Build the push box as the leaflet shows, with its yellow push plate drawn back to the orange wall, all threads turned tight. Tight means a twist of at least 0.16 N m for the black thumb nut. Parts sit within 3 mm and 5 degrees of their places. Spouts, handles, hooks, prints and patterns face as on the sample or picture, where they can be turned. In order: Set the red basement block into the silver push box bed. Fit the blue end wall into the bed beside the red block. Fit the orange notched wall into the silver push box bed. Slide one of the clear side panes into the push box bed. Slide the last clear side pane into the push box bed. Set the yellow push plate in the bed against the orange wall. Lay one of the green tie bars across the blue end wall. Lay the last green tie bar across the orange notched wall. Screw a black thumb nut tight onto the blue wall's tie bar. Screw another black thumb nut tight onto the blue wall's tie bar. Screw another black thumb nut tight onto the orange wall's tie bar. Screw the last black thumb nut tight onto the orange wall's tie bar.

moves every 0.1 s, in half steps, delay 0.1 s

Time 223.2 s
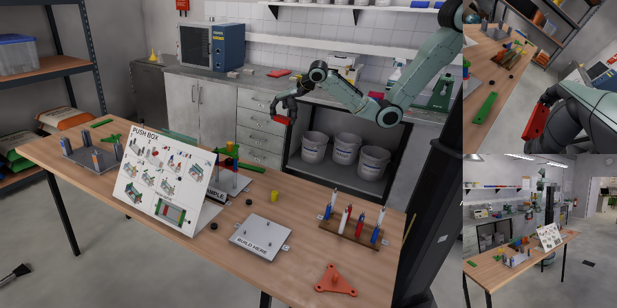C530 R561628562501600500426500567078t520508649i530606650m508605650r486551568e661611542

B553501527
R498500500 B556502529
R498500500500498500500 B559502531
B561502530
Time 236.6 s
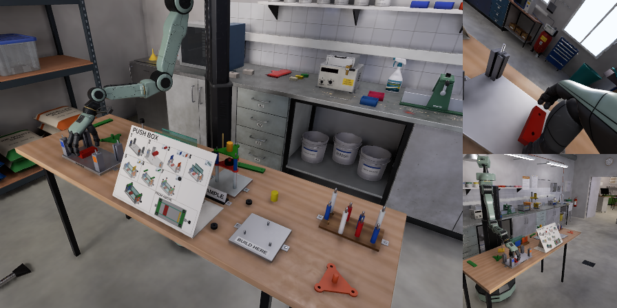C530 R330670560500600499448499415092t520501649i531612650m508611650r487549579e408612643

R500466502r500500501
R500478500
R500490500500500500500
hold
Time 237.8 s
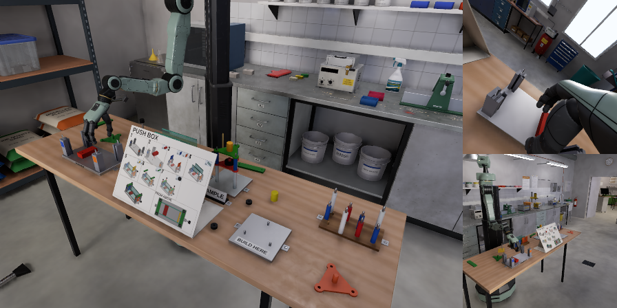C530 R355657563500600499447499415061t520516649i531596650m508596650r487549580e424617654

R602470514t500509500i500489500m500489500
R602470514t500509500i500489500m500489500
R602472516t500509500i500489500m500489500
R602472514t500509500i500489500m500489500
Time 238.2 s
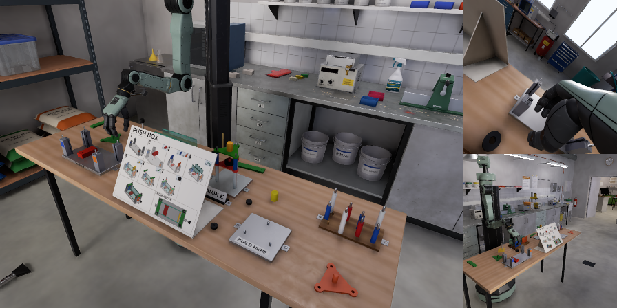C530 R377650567500600499447499415036t520527649i531582650m508582650r487549580e434618664

R602472512t500510500i500495500m500495500
R600472512t500499500i500499500m501500500
R598478512t500504499i499496499m500497499r500500499
R588500510502500498500t499500500i500498500m500498500r500499500
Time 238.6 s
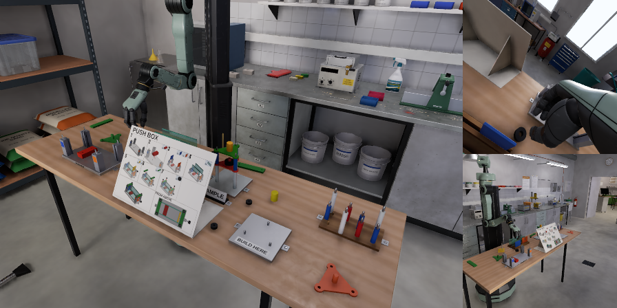C530 R397644569499600499447499415025t520533649i531577650m508577650r487549580e438618672

R572522506t500504500i500498500
R542534502t500503500i500499500m500499500r500500499
R514536500t501511497i499494498m500495498r500501497
R502522500t500501500i500501500m500501500r500501500
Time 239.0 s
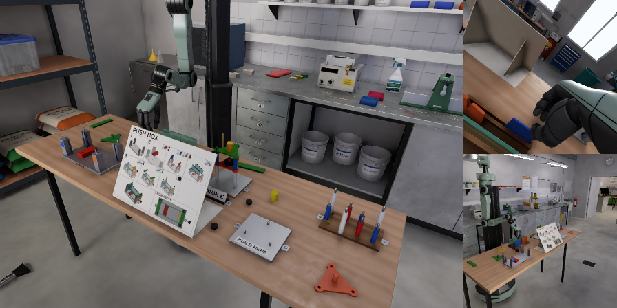C530 R410650571500600500447500415015t520539648i530573649m508573649r487548578e438617679

Ri500502501m500502501
hold
hold
hold
hold
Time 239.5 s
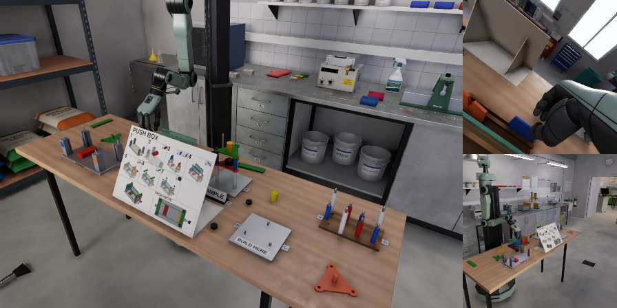C530 R410651571500600500447500415018t520538648i530575650m508575650r487549579e438617680

hold
R500520500498500502500
R502540500
R502546502
R500544502498500500500
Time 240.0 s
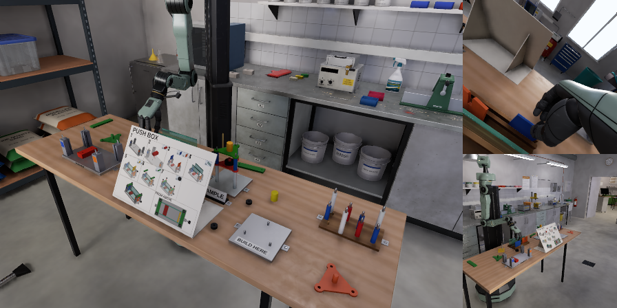C530 R410658571500600500447499415018t520538648i530575650m508575650r487549579e438617682

R500536500
R500524500
R500512500
hold
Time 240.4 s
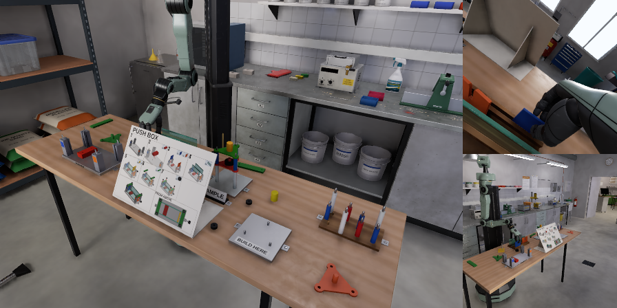C530 R410664570500600499447499415018t520538648i530575650m508575650r487549579e439617683

hold
Rt500501500i500497500m500498500
Rt500505500i500494500m500495500
Ri500494500m500495500
Rt500504500i500493499m500494499
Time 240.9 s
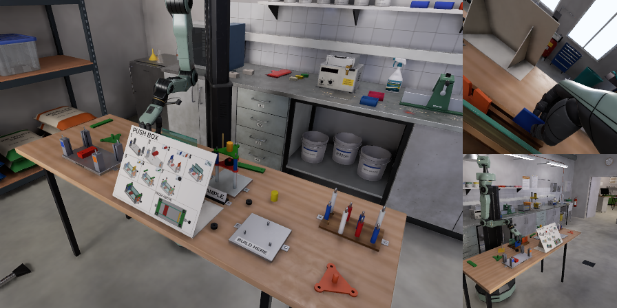C530 R410664570500600499447499415010t520541649i530570650m508571650r487549579e439617683

Rt500504500i500493499m500494499
Rt500504500i500494500m500495500
Rt500499500i500499500m500496500
Rt500501499i500499499m500498500
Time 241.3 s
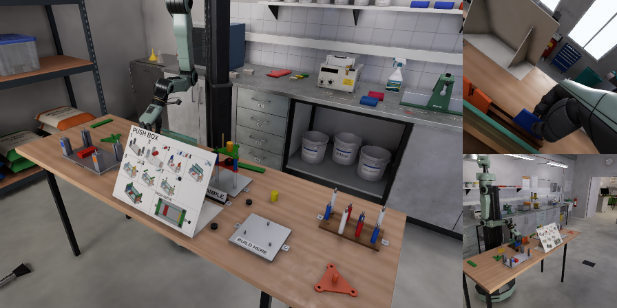C530 R410663570500600499447499415003t520543649i531565651m508566650r487549579e439617683

Rt500506498i499497498m500499499
Rt501511497i499495499m500498499r500500497
Rt501513497i499494499m500497498
Ri499494498m499496498r500500496
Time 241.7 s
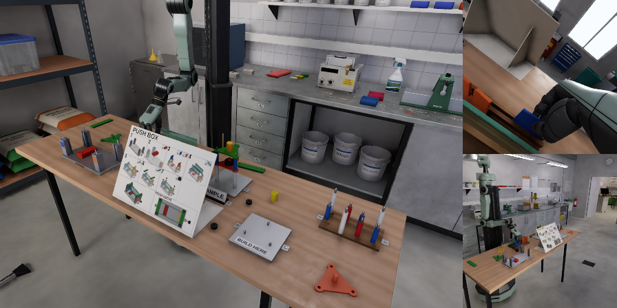C530 R410664570500600499447499415001t520544648i531564650m508565650r487549577e439617683

Rm499495498r500500497
Rr500500497
Ri498493498r500500497
R500498500
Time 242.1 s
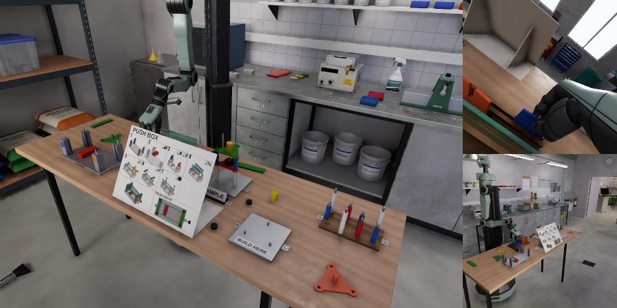C530 R410663570500600499447499415001t520545649i531564650m508565650r487549573e439617683

R500488502r500501497
R498472500500502500500
R488452500500506500500r500501497
R474438500502512500500
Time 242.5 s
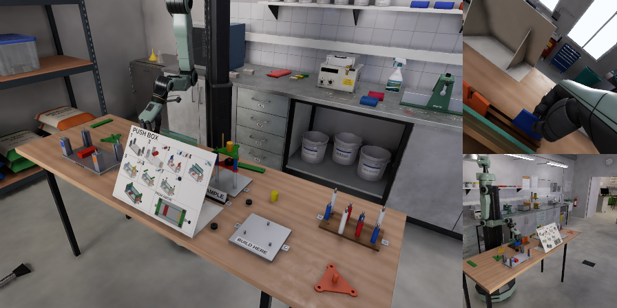C530 R409657571500600498445498416001t520544649i530564651m508565650r487550570e438617682

R452442500502524500500i499494497r500501498
R430456500500534500500
R422466500500536500500
R420470500502536502500
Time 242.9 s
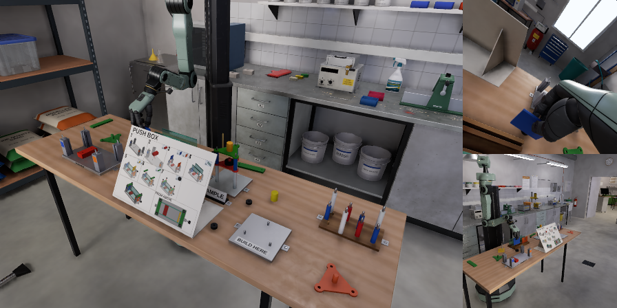C530 R395647571500600499428499430001t520544649i531564650m508565650r486551568e438618674

R420474500502538502500
R422476500502538500500
R422476500502536500500
R420476500500536502500
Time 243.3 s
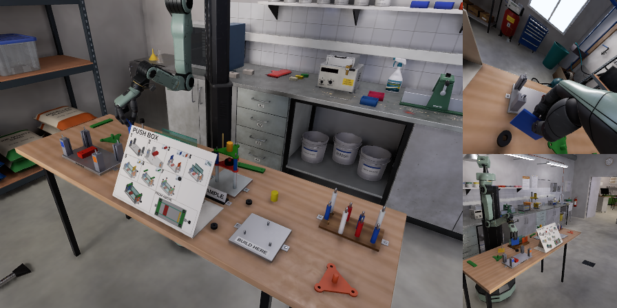C530 R380642571500600500413500450001t520544649i531564650m508565650r487551568e435618665

R420478500500538502500
R420476500502538502500
R420476498502536502500
R422478498500536502500
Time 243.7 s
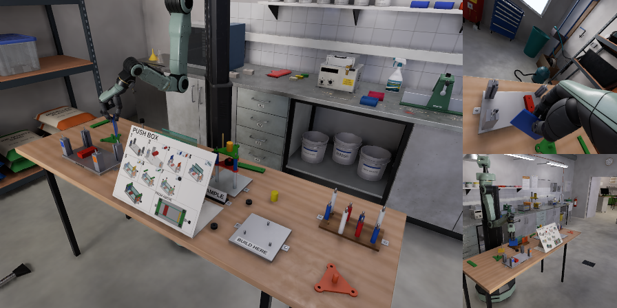C530 R360636571500600500402500480001t520544649i531564650m508565650r487551568e426617649

R422478500500538502500
R420478500502538500500
R420478500502536500500
R422480500500536502500
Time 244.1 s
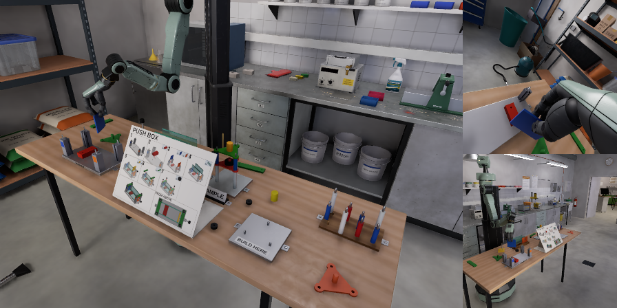C530 R342632571501600501400500509001t520544649i531564650m508565650r487551568e416612637

R422482498500536502500
R422484498500536502500
R422488498500536502500
R424498498500536502500
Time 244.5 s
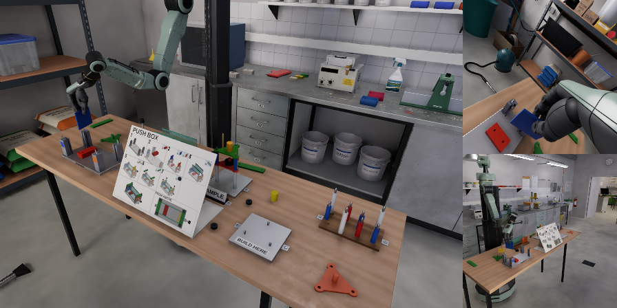C530 R327629571500600500406500533001t520544649i531564650m508565650r487551568e407607628

R434518498498530502500
R448536498498524502500
R472542498500514502500
R492538500
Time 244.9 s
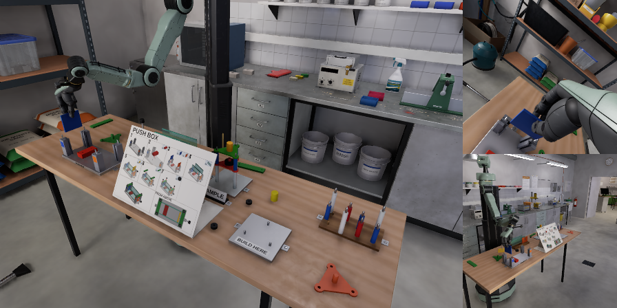C530 R313634570500600500415500553001t520544649i531564650m508565650r487551568e397600621

R500522500
hold
hold
hold
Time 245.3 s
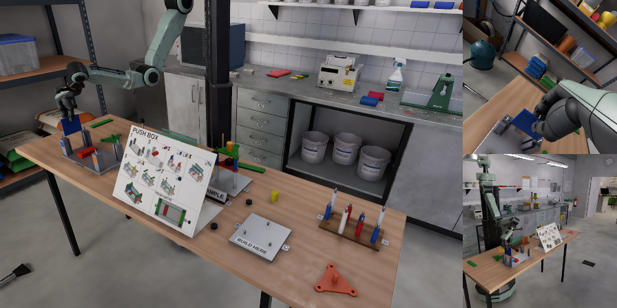C530 R313638570499600500415499553001t520544649i531564650m508565650r487551568e397600621

hold
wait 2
R502502502500502500500m500495496r500501499
R500506502500504500500
R500508502502504498500
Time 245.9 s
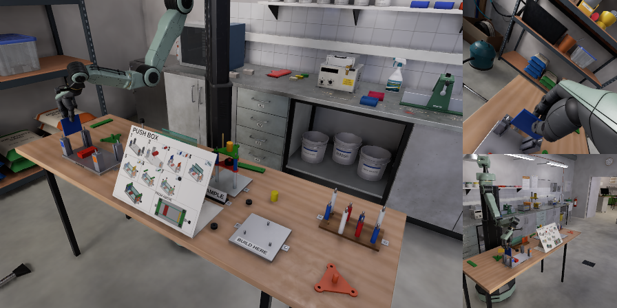C530 R313639570499600500416499554001t520544649i531564650m508565649r486552567e397600621

R500506502502504498500
R500506502
R500506500
R500510500
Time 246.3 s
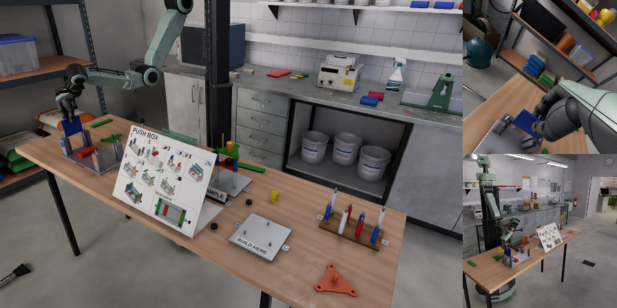C530 R313640571500600501417499556001t520544649i531564650m508565649r486552567e396599621

R500512500
R500514500
R500512500
R502508500
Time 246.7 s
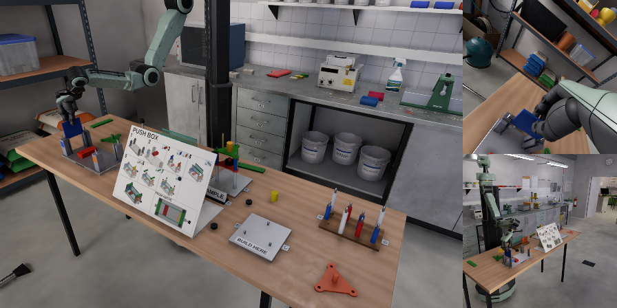C530 R313643571500600501417499556001t520544649i531564650m508565649r486552567e396600621

hold
hold
hold
hold
R500514502
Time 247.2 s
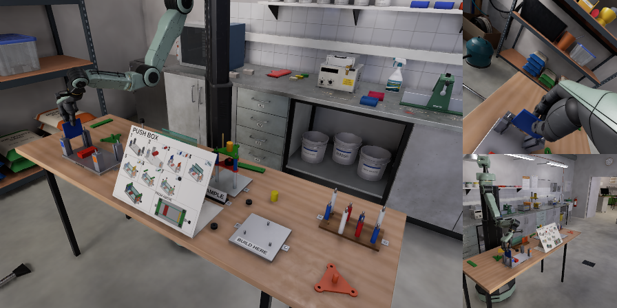C530 R313644571500600501417499556001t520544649i531564650m508565649r486552567e397600621

R500530502
R500542500
R500548500
R500548500
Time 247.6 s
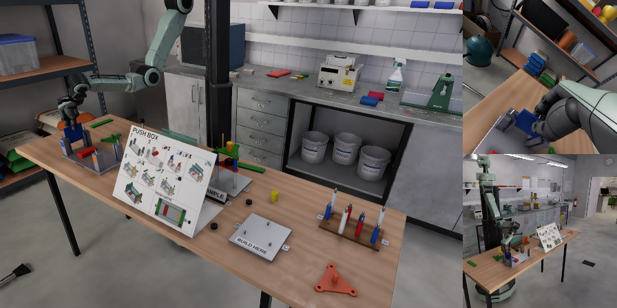C530 R313651571500600501417500556001t520544649i531564650m508565649r486552567e397600621

R500546502
R500534502m499495498
R500522502
R500514500
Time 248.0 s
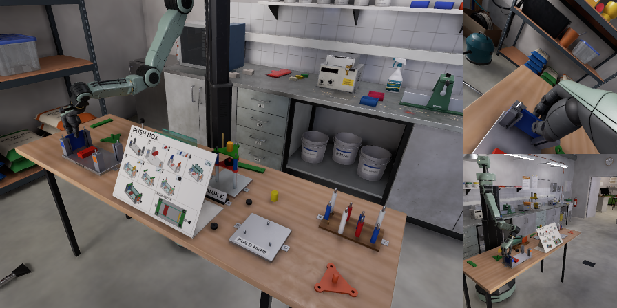C530 R313660571500600501417500556001t520544649i531564650m508565649r486552567e397600622

R500512500
R500506500
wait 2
Rt501506498i499497499m500498499
R500498500t501500500i500499500m500499500
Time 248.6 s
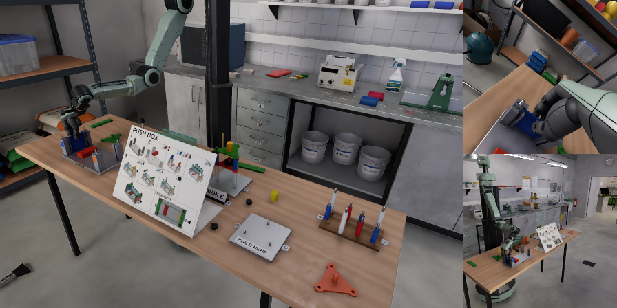C530 R313662571500600501417499556001t520544649i531564650m508565649r486552567e397600622

Rt500499500i500501500m500501500
R500498500
Rt500499500i500501500m500501500
Ri500501500m500502500
Rt500496500i500504500m500504500
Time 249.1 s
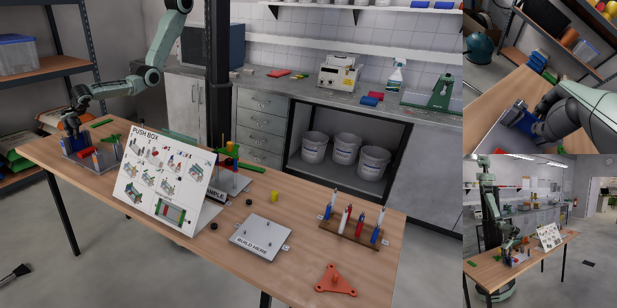C530 R313662571500600501417499556005t520542649i531566650m508567649r486552567e397600622

hold
Rt500498500i500505500m500503500r500498504
R500496500t500502500i500502500m500501501r500497507
R500480500r500497509
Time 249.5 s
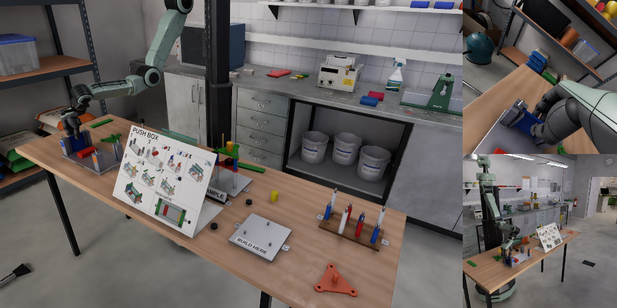C530 R313661571500600501417499556013t519539649i531570650m508571649r487551569e397600622

R506460500500498500500r500499507
R530448494502490500500r500500505
R558446488502480500500r500500503
R582456482502474498500
